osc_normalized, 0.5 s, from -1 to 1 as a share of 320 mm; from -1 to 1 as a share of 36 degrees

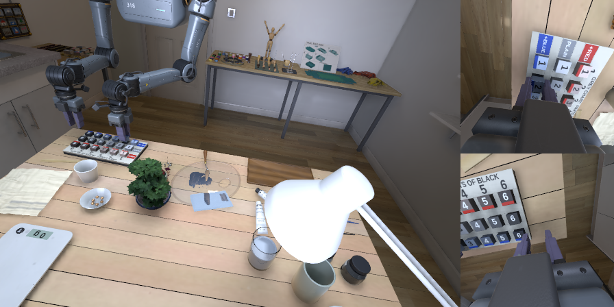R 434 -216 72, 0 -1 -100, -4 -100 1, 32. L 438 0 52, -1 1 -100, 100 -4 -1, 24. Base. Camera 1199 481 616, -80 -1 -59, -11 99 13

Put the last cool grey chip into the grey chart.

[0.000, 0.000, 0.000, 0.000, 0.000, 0.000, 0.31, -0.001, 0.001, -0.012, 0.000, 0.000, 0.000, 1.00, 0.000, 0.000, 0.000]
